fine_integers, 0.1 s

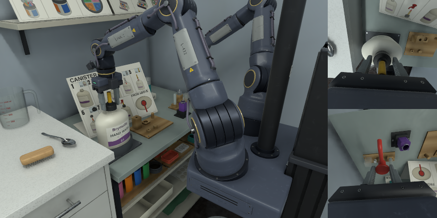R 482 -372 164, 32 -2 -95, 7 100 0, 36. L 534 156 215, 1 0 -100, -6 -100 0, 57. Base. Camera -151 708 599, 54 -72 -43, -80 -60 -2
48157,-37222,16373,915,28104,-203,3643,53403,15589,21479,31373,-877,107,5695,0,0,0

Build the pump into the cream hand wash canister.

48154,-37200,16385,914,28104,-208,27,53404,15599,21468,31370,-912,107,4295,13,-21,-6
